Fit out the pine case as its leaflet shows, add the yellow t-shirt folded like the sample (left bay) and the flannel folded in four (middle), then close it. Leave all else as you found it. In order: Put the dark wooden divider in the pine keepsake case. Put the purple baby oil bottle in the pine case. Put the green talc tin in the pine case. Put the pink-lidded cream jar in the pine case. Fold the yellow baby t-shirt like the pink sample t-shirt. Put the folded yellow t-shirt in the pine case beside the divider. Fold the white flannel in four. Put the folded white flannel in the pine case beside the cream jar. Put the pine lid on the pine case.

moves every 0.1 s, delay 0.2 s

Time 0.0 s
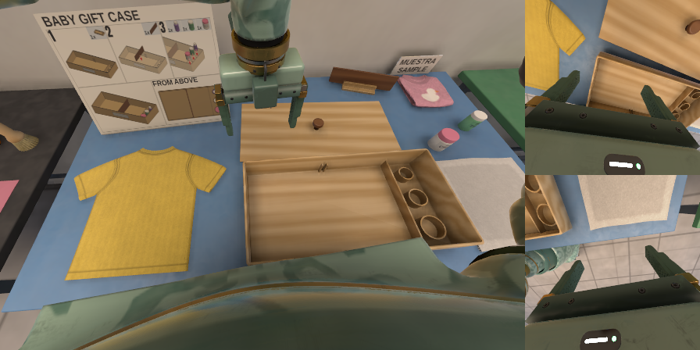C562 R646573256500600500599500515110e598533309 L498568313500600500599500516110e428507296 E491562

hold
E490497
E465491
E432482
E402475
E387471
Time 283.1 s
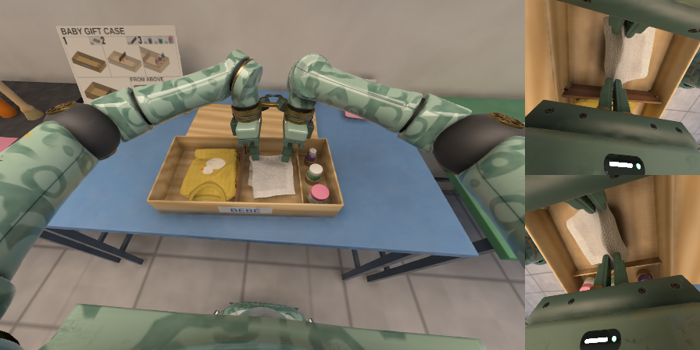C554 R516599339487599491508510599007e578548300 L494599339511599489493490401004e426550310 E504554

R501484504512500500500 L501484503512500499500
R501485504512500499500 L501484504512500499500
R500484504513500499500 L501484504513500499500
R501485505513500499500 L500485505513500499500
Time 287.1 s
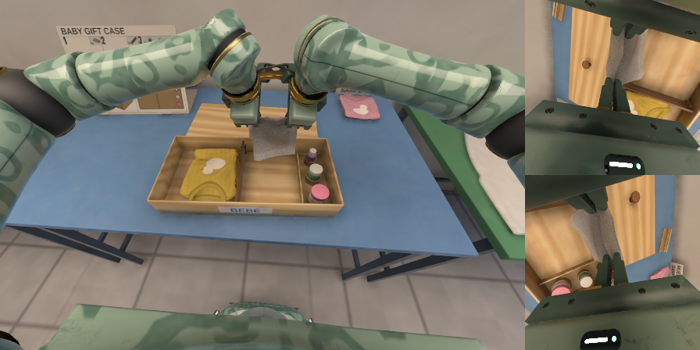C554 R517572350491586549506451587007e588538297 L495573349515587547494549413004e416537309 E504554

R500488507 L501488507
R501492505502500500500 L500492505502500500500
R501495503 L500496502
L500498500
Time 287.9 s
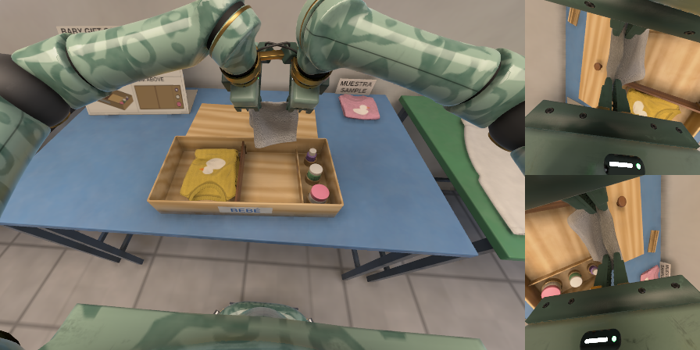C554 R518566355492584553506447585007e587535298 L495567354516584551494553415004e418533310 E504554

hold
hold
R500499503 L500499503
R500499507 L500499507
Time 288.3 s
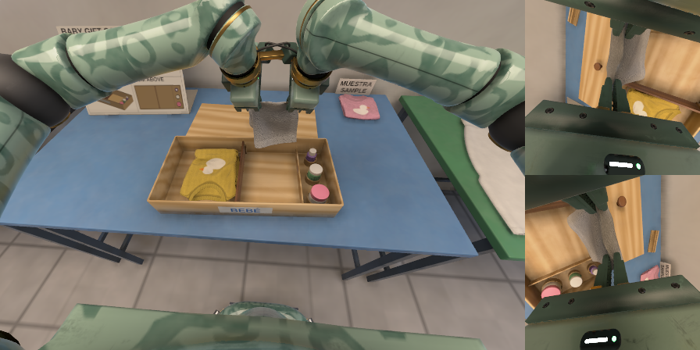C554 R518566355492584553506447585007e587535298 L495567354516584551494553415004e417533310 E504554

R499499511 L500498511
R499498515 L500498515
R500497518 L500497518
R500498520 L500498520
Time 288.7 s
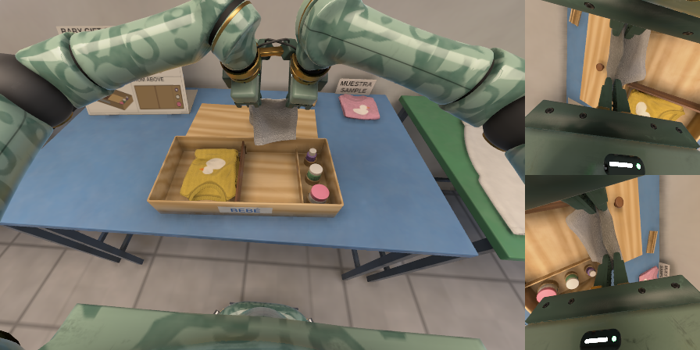C554 R517566359492585553506448585007e585535298 L495566358516584551494553415004e418533310 E504554

R499499521501500500500 L500499521
R499501521 L499501521
R499504520502500500500 L500503521
R500507519 L500507519502500500500
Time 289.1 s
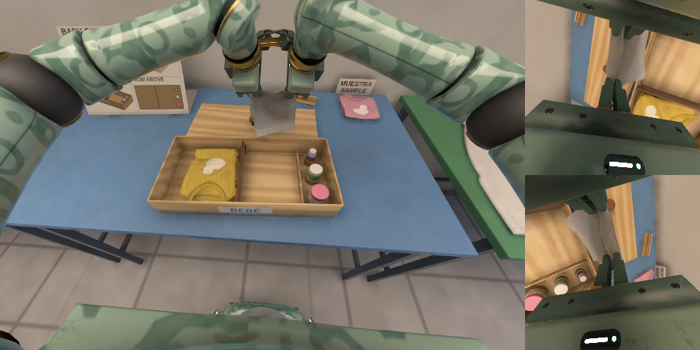C554 R517566368492585553506448585007e581536300 L495566367516585551494552415004e421534310 E504554

R500510517 L500510517
R500512513502500500500 L499512514502500499500
R499516507 L499515508502500499500
R499519502502500500500 L499518501502500500500e496507499
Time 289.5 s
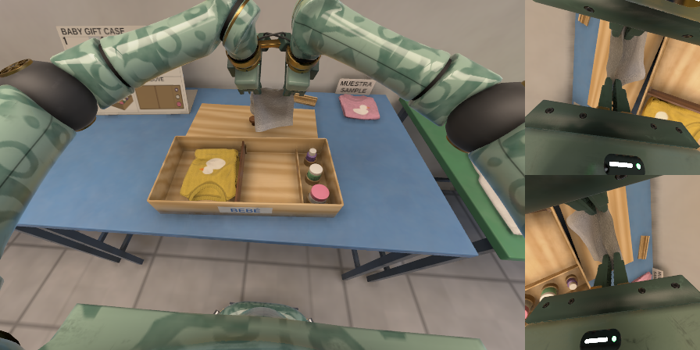C554 R518569376492584554506446584007e576538301 L495570376516584552494553416004e425536311 E504554

R499519497 L499520496502500500500e494503499
R499518492 L499518493502500500500
R499515487502500500500 L499515488
R499512483 L499512483501500500500
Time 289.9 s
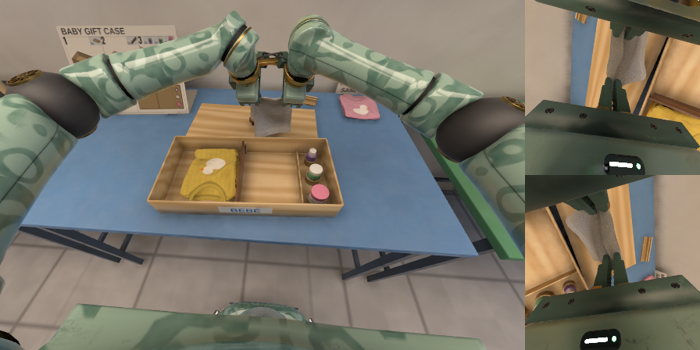C554 R517578377492583556506445583007e576543301 L495578376516582554494556417004e424539311 E504554

R499510481 L499511481
R499510480 L499511480501500500500
R499510480 L498510480
R499510480 L499509480
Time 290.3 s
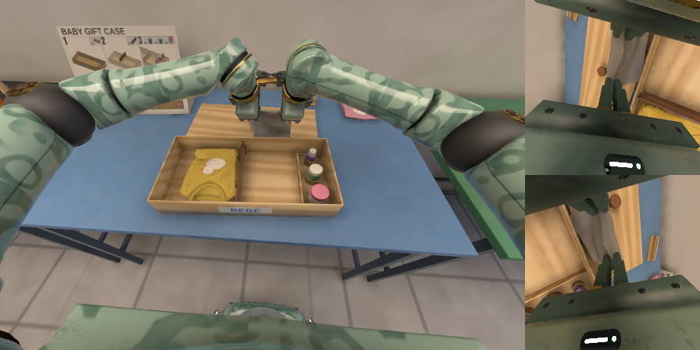C554 R517584370492582557505443582007e580547299 L494584369516582555494557418004e420543310 E504554

R499509481 L499508482
R499507484 L499507484
R499505488 L499505488
R500503492 L499504492
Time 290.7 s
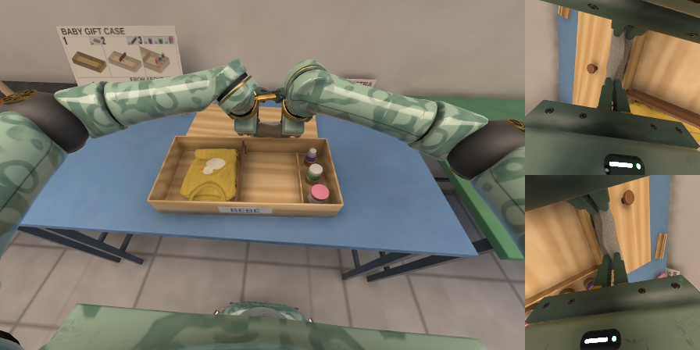C554 R516588361492582557505443582007e584550298 L494588361516582556494557418004e416545309 E504554

R500502495 L500502496
R500501498501500500500
L500499499
hold
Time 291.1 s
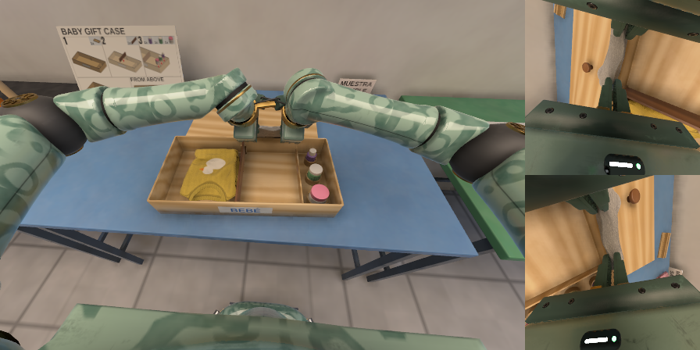C554 R516590358492582557505443582007e585551297 L494590358516582555494557418004e415546308 E504554

hold
R499500497 L500500498
R499501495 L500502495
R500504492 L499504491
R500505489 L499505489
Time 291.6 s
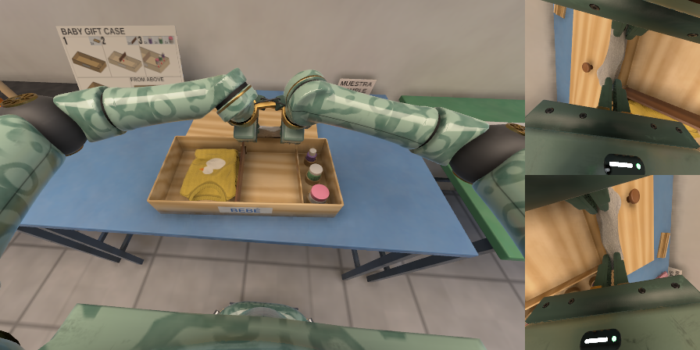C554 R516590358492581558505442582007e585551297 L493590358516582555494557418004e415546308 E504554

R499506486 L499507487
R499507485 L499508486
R499509485499501500500 L499509485
R499510486 L499509485e497502499
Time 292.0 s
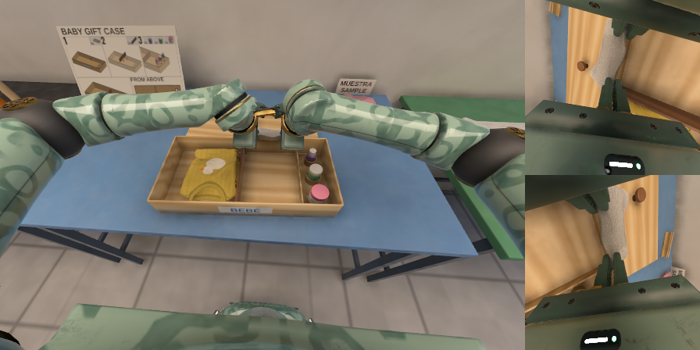C554 R515592354492581558505442582007e587553296 L493593353516582556494557418004e414548307 E504554

R499510486499500500500 L499510486e497502499
R499510486 L499510487499500500500e498503499
R499510486499500500500 L499511486498500500500e499503499
R499511486498500501500 L499511486498500500500e499501499
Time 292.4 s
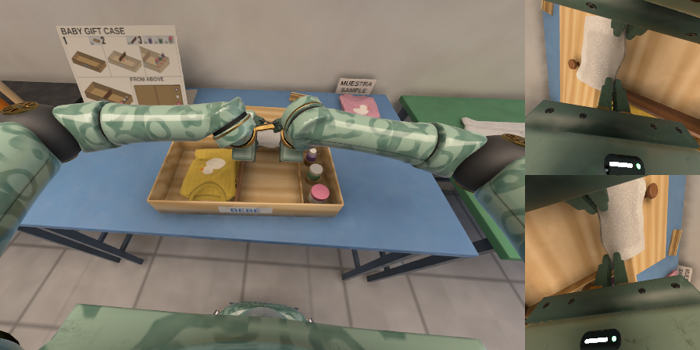C554 R515596347492582557506443582006e588555295 L493597347516581556494557418004e412549307 E504554

R499511486496500501500 L500510486497500500500
R499510485496500500500 L499510485496500500500
R499510484496500500500 L499510484495500500500
R499509484495500500500 L499510484495500500500
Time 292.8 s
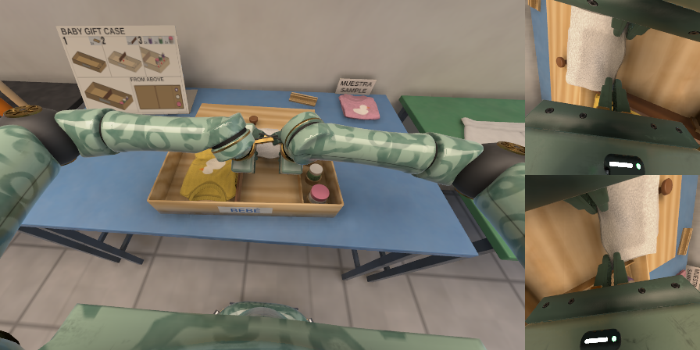C554 R515602342492584554506446584006e589558294 L492602341516583553494554416004e412550306 E504554

R500508484495500500500 L499508484496500501500
R500507483495500500500 L499506483496500501500
R499505484495500500500 L499505484495500500500
R499504486496500500500 L499505487496500500500
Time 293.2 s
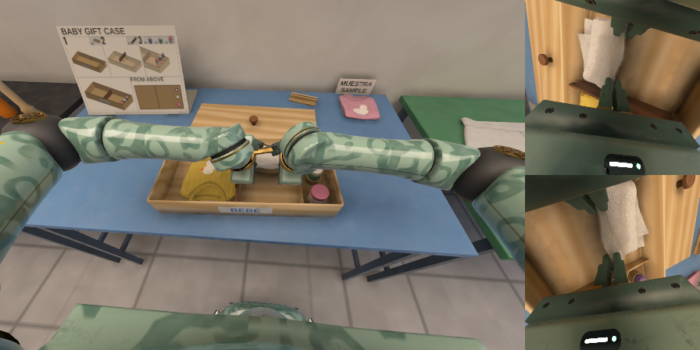C554 R514606335492587549506452587006e589559293 L492606334516587547494548413004e411552306 E504554

R499503490 L499504490497500500500
R500502493498500500500 L500502492
R500501496 L500501496499500500500
hold
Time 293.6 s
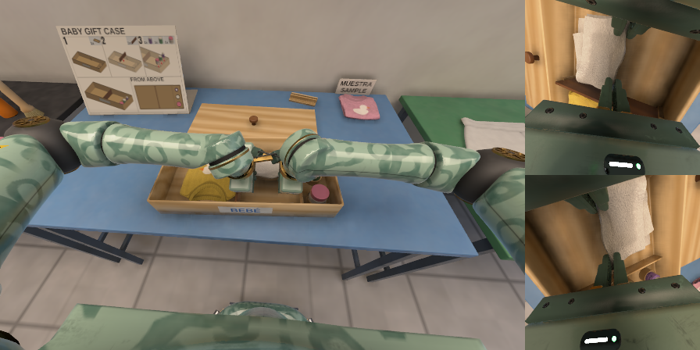C554 R514608329491590544506457590006e589560293 L491608328516589542494544410004e411554305 E504554

hold
hold
hold
R500500501 L500500500
R501500503 L501500501
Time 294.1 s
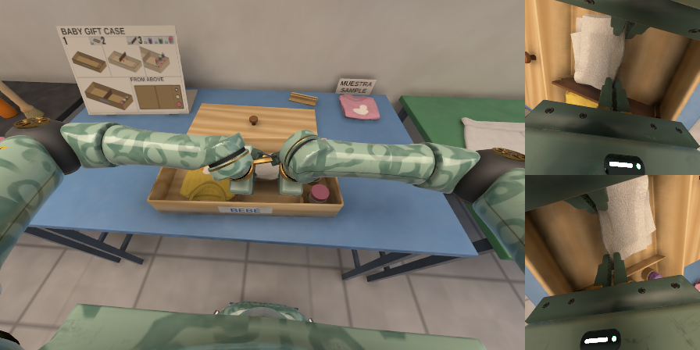C554 R514608328491590542506458591006e589560293 L491609328516590541494543410004e411554305 E504554

R501501504 L501501502
R501501504 L501501502
R501501504 L502501502
R502501505 L502501502499500500500
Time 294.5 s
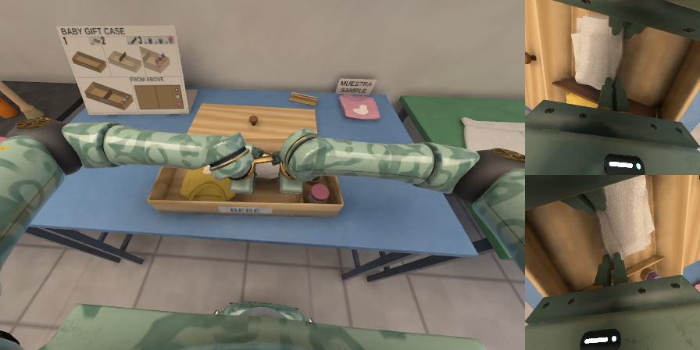C554 R514609330491590542506458591006e589560293 L492609328516590541494543410004e411554305 E504554

R502502505 L502502501
R502502505 L501502501
R502502504499500501500 L501502502499500500500
R501501504 L501502502
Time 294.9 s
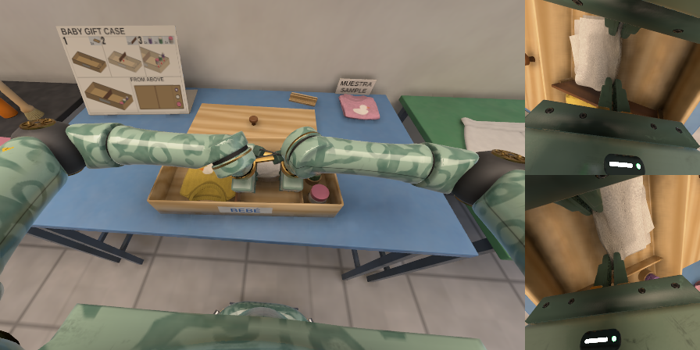C554 R515610332491590542506458591006e589560292 L492610329515590541494542410004e412555305 E504554

R501501503 L501501501
R501501502 L501501501
R501501502
hold
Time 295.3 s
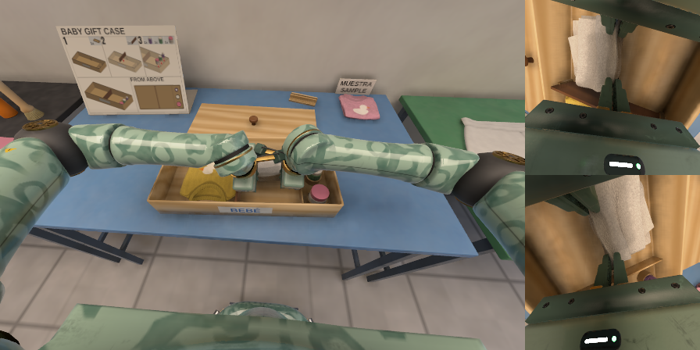C554 R515611334491591541507459591006e590561292 L493611330516590540494541409004e412555305 E504554

hold
hold
R499499498 L499499498
R499499496 L499499497
R500499494 L499499496
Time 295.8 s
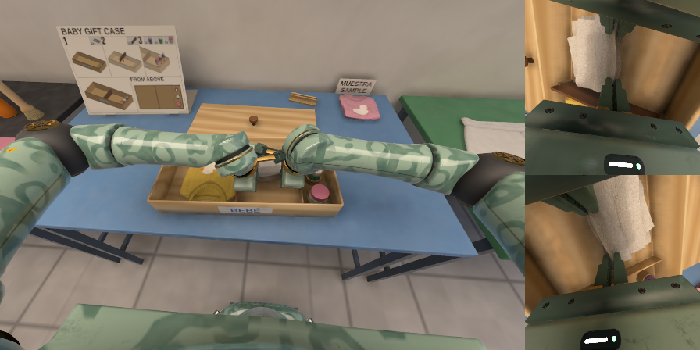C554 R516611334491591541507459591006e590561292 L493611330516590540494541409004e413556305 E504554

R500499492 L500499494
R499499490 L500499493499500500500
R499499489499500500500 L499499492
R499499489498500500500 L499500491498500501500e500496501
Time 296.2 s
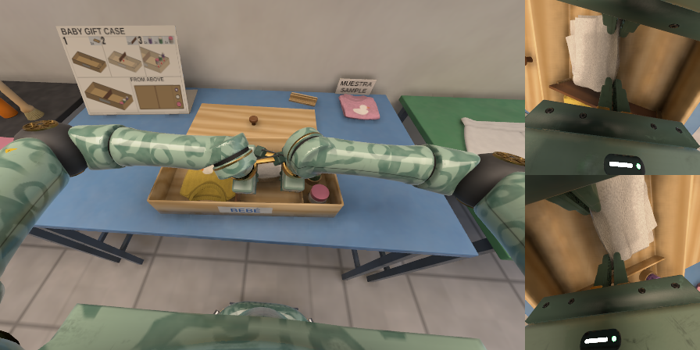C554 R515611331491590542507459591006e590561292 L493611328516590540493541409004e412556305 E504554

R499500490498500500500 L499501491496500501500e501497501
R499501489497500500500 L500502491495500500500
R499502488495500500500 L499503491495500500500
R499503488495500500500 L499503491495500501500
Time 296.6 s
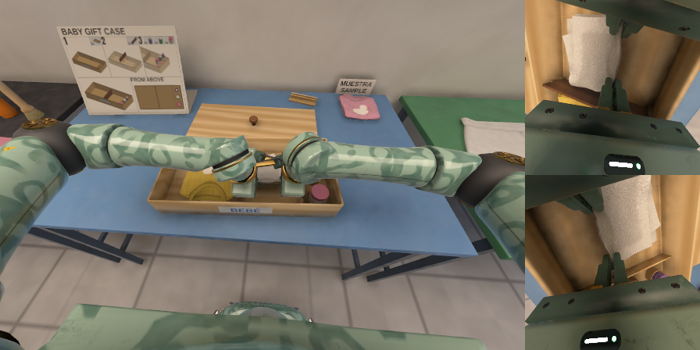C554 R515611327490592539507461592006e590561292 L492611325515592537493538408004e412555305 E504554

R500503488495500500500 L499503491494500501500
R500503489494500500500 L500503492495500500500
R499503491495500500500 L500503493496500500500
R499502493496500500500 L500502495497500500500
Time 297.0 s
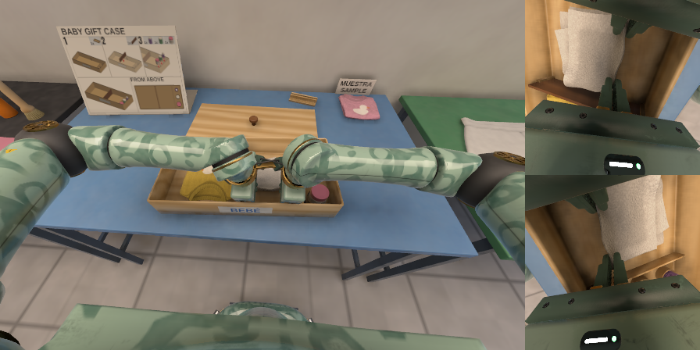C554 R514612322490594532507469595006e590561292 L492613321514595529493530405004e412556305 E504554

R500502495497500500500 L500501496497500500500
hold
R500500499
hold
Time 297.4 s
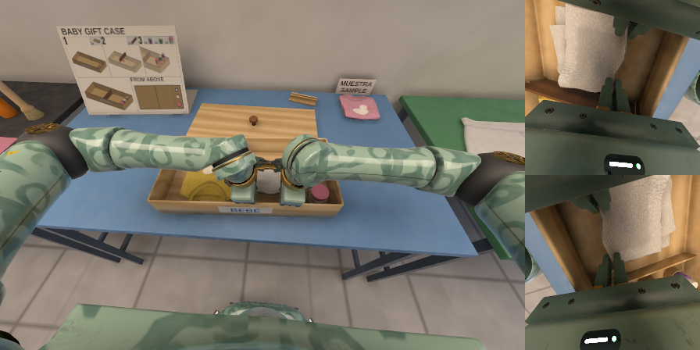C554 R514613319490596527507474596006e590561292 L492614319514596525493526404004e412557305 E504554

hold
R500499498500500500507 L500499498500500500510
R500499497500500500515 L499499497500500500517
R500500496499500500500 L499500496499500500500
R500500496498500500500 L500500496498500500500
hold
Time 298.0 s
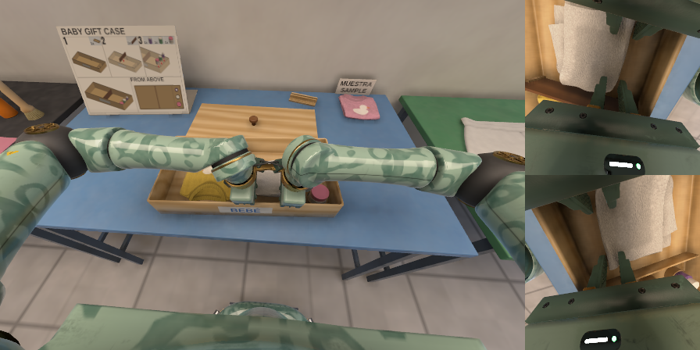C554 R514613318490596527507474596021e590561292 L492614319514596525493526404021e412557305 E504554

R500498499 L500498499499500500500
R500492499498500501500 L500493498498500501500
R500486499496500501500 L500486499496500501500
R500481500493500500500 L500480500494500500500
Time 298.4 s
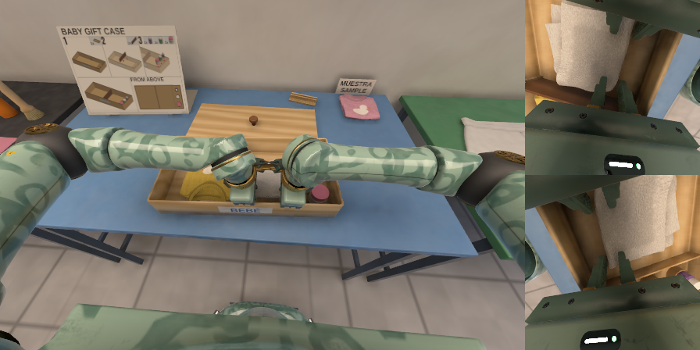C554 R514613317490596525507476597021e590560292 L492613318514596523493524403021e412557305 E504554

R500476503491500500500 L500477502492500500500
R500473508490500500500 L500473509490500501500
R501472515489500500500 L501472515489500501500
R502475524489500501500 L502475523488500501500
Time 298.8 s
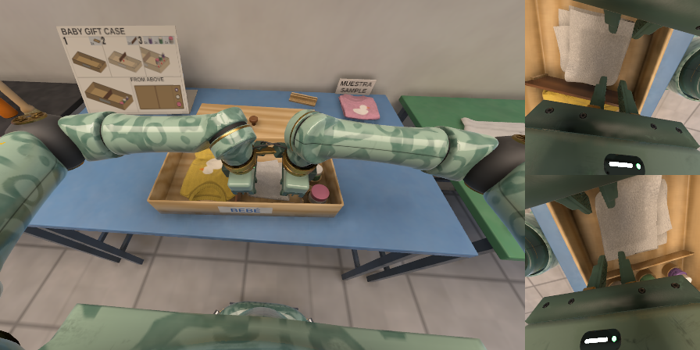C554 R514604318489598514507487599021e590554294 L492604319513598513493514401021e412553306 E504554

R502480531489500501500 L502479530489500501500
R502486534490500501500 L503485534490500501500
R502490532491500500500 L502490532491500501500
R502494526493501500500 L501494526493500500500
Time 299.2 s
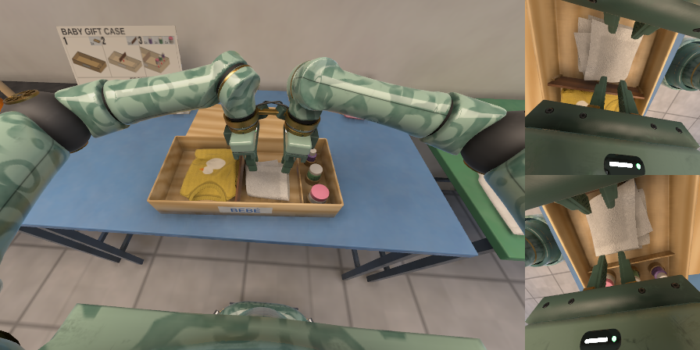C554 R515594330488599497507504600021e586546297 L493594330512599495493496400021e417545309 E504554

R501497519496501500500 L501497518496500500500
R500499509 L501498509
R500499502500500500500
L500500500500500500500
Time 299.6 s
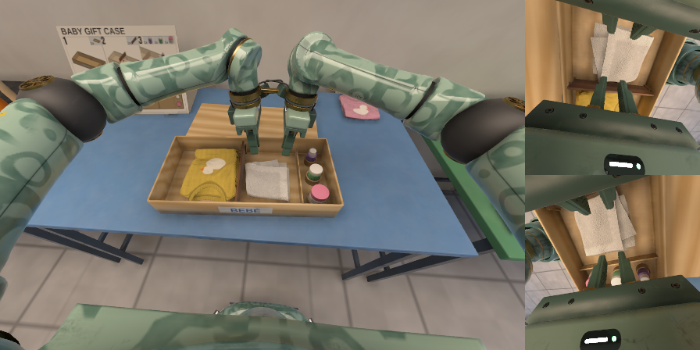C554 R516591340487598487507514599021e578543300 L494592340511598485493486401021e425541311 E504554

hold
L500500499
L499499499501500500503
R500500500501498500500 L496498500
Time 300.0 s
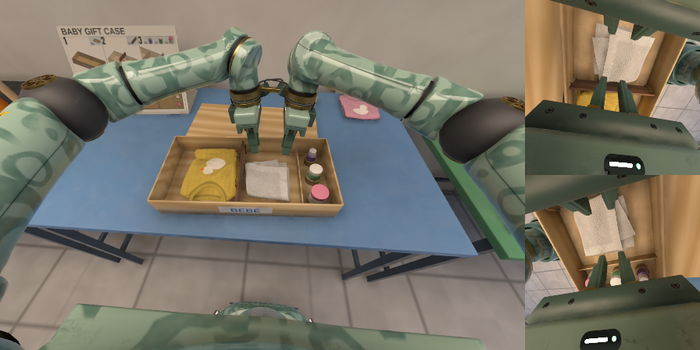C554 R516591340487598487507514599021e577543300 L494592340511598485493486401021e426541311 E504554

R500500500502495499500 L492498501501500501507
R501501501502492499500 L487497503502500502500
R501501501502490499503 L482496504504500503507
R500501501503488499500 L478495505504500503500
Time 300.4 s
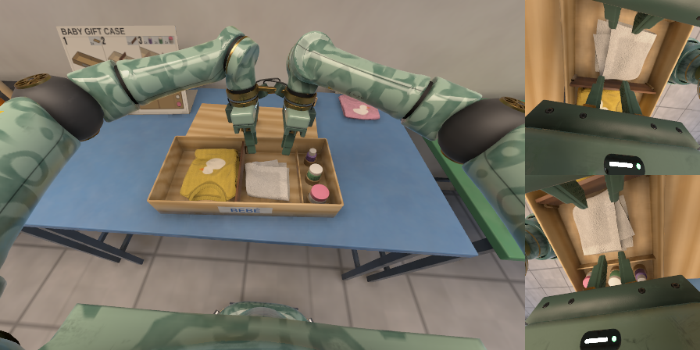C554 R516592340488599488502512599021e577543301 L491591341510599487493487401029e424540311 E504554

R500501501504487499500 L476495505504500503508
R500501502504486498500e496507500 L475495505504500503500
R501501502503485498500 L475495506504500503507
R501502502503486498500 L474495506504501503500
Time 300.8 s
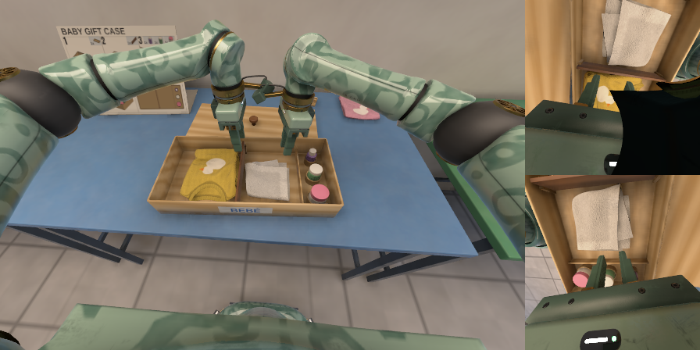C554 R516592341492599491484508598024e576544301 L481590343506600493493493400044e418538310 E504554

R500502502504486499503 L475495505503501503506
R500501501504486499500 L477495505502500502500
R501501502504485498500 L480496504502500502503
R501501502504486498500 L485497503502500502500
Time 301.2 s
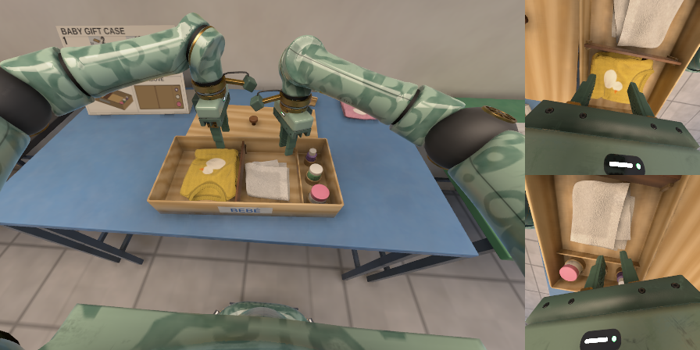C554 R516593342496600494463504593027e574547301 L470587346502600498493498400057e410535307 E504554

R500501502503486499500 L490498502
R500502502503486499500
R499503502502486499500 L499499500
R499503502501485500500
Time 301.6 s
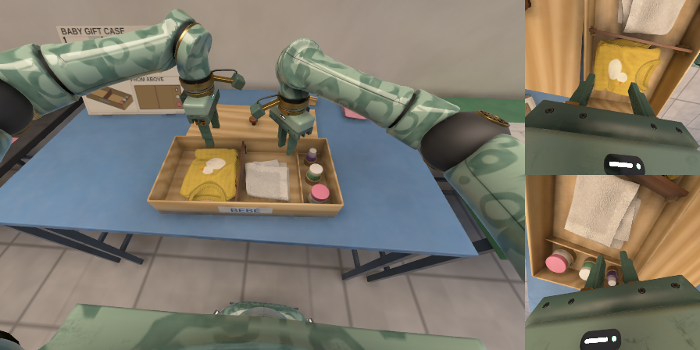C554 R517594344500600499443501582027e573548301 L464587347500600500492500400060e406534305 E504554

R498503502500485500500
R498503502500485500500
R498502502500486500500
R499502502500486500500
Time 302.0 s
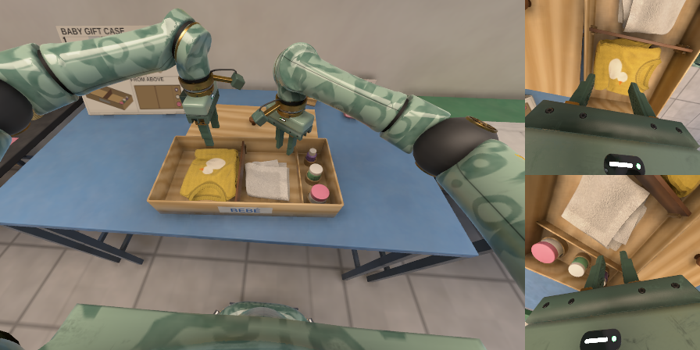C554 R516596345500600500426500567027e572551301 L464586348500600500493500400060e406533305 E504554

R499503502500485501503
R498503502501485501500
R498503502501485500500
R498503502500485500500
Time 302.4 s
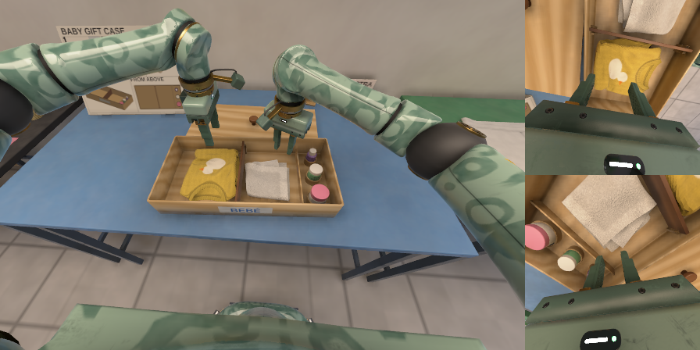C554 R515597346500600500413500549030e570553300 L464586348500600500493500400060e406533305 E504554

R498504502500485500500
R499506502500486500500
R499509501500487500500
R499513501501488500500
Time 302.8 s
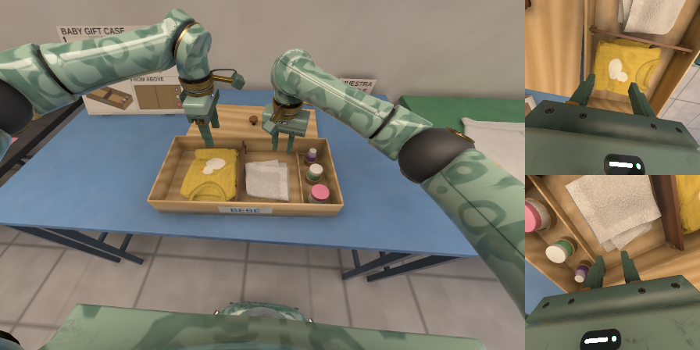C554 R515599347500600500404500527030e568555300 L464586348500600500493500400060e406533305 E504554

R500517501501490500500
R500514500500493500500
R500510500500495500500
R500505500
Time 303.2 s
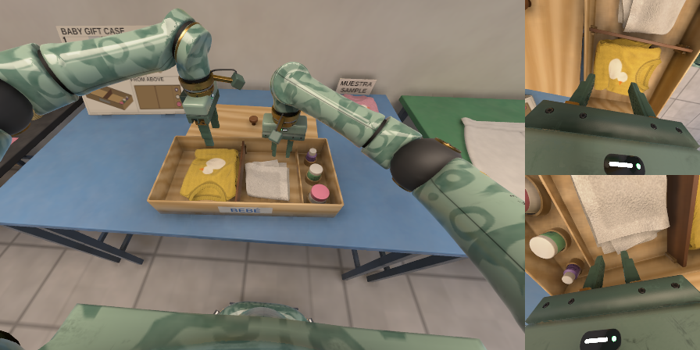C554 R515605348500600500401500511030e566560299 L464586348500600500493500400060e406533305 E504554

hold
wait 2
R499500499
R497502499500500500497
R494504499
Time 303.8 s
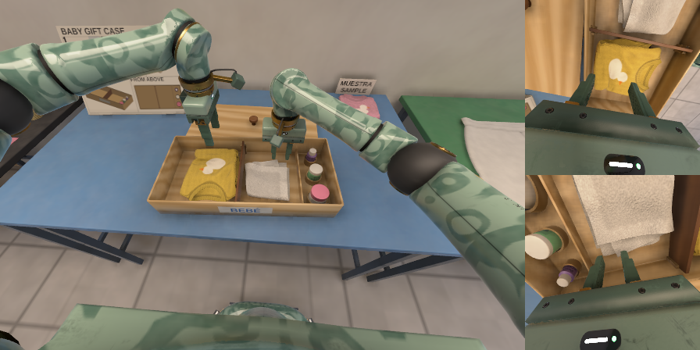C554 R514607348500600500400500508030e566562298 L464586348500600500493500400060e406533305 E504554

R493504499
R491505499
R491507499
R492508500
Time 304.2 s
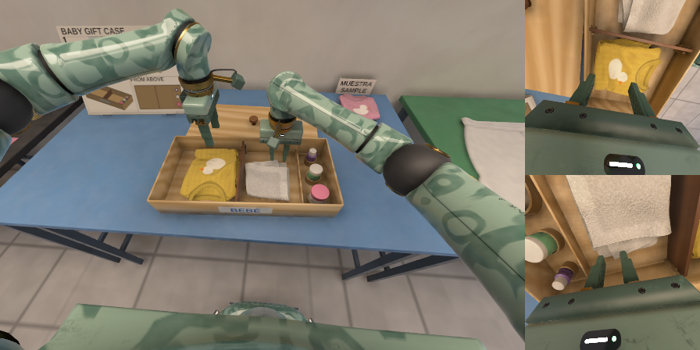C554 R512609348500600500400500508027e564562298 L464586348500600500493500400060e406533305 E504554

R494509500501500500497
R497510499
R499509498
R499506499
